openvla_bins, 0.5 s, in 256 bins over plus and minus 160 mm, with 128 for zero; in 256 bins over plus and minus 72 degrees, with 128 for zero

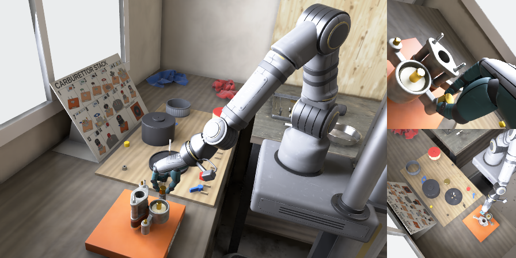R -78 154 719, -19 85 50, -98 -21 -2, 4, tips 13 27 104, 13 52 105, 5 37 58. Base. Camera 1430, 9 -87 -49

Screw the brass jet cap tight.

128 128 128 125 153 143 0 128 128 128 128 128 128 128 128 125 128 128 128
